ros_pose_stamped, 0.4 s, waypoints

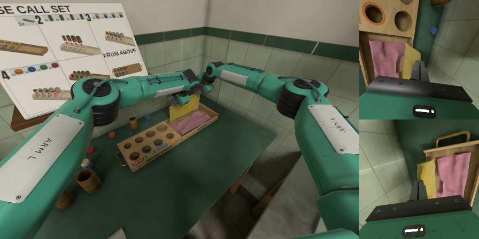R 879 -223 990, 46 28 -85, -72 -44 -53, 2. L 786 -73 984, 44 28 -85, 73 44 52, 2. Base. Head -8 40. Camera 142 -14 1415, 76 -11 -65, -14 -99 0
right_pose: {position: {x: 0.8788, y: -0.2234, z: 0.9902}, orientation: {x: -0.836, y: 0.472, z: -0.135, w: 0.243}}
right_gripper: {position: 0.0019}
left_pose: {position: {x: 0.7864, y: -0.0730, z: 0.9843}, orientation: {x: 0.471, y: 0.839, z: 0.239, w: 0.130}}
left_gripper: {position: 0.0022}
base: {forward: 0.0000, left: 0.0000, turn_left: 0.000}
head: {pan: -0.139, tilt: 0.698}

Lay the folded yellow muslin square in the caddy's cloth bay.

right_pose: {position: {x: 0.8815, y: -0.2213, z: 0.9831}, orientation: {x: -0.837, y: 0.472, z: -0.136, w: 0.244}}
right_gripper: {position: 0.0045}
left_pose: {position: {x: 0.7894, y: -0.0714, z: 0.9771}, orientation: {x: 0.470, y: 0.839, z: 0.239, w: 0.130}}
left_gripper: {position: 0.0051}
